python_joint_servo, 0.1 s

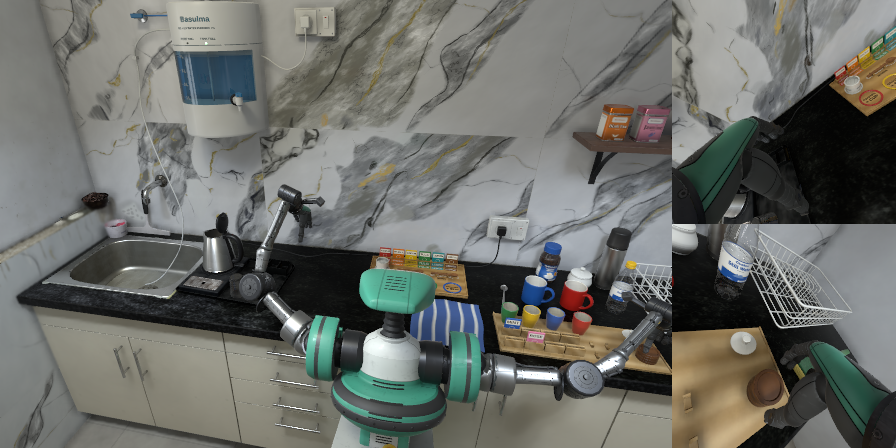R joints 126 94 -69 52 64 -78 2, 372 -830 75, 2 -2 -100, 63 -78 3, 72, tips 15 3 125, 24 90 125, 7 90 125, -10 40 66, -22 39 59. L joints 144 61 -61 85 86 -115 22, 491 365 308, 0 0 -100, -100 0 0, 96, tips 15 12 123, 21 -106 124, 4 -106 125, -13 -107 122, -28 -104 102. Torso joints 88. Base. Camera -796 -23 1010, 88 18 -45, 20 -98 -1
right.servo_j([2.200, 1.649, -1.208, 0.915, 1.111, -1.370, 0.042])
right.gripper.move(0.072)
right.move_thumb(0.015, 0.003, 0.125)
right.move_index(0.024, 0.090, 0.125)
right.move_middle(0.007, 0.090, 0.125)
right.move_ring(-0.010, 0.040, 0.066)
right.move_little(-0.022, 0.039, 0.059)
left.servo_j([2.513, 1.071, -1.069, 1.481, 1.493, -2.008, 0.386])
left.gripper.move(0.096)
left.move_thumb(0.015, 0.012, 0.123)
left.move_index(0.021, -0.106, 0.124)
left.move_middle(0.004, -0.106, 0.125)
left.move_ring(-0.013, -0.107, 0.122)
left.move_little(-0.028, -0.104, 0.102)
torso.move(0.088)
base.move(0.000, 0.000, 0.000)

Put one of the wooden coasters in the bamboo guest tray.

right.servo_j([2.194, 1.657, -1.215, 0.926, 1.119, -1.362, 0.048])
right.move_index(0.024, 0.089, 0.125)
right.move_middle(0.007, 0.089, 0.125)
right.move_little(-0.021, 0.039, 0.059)
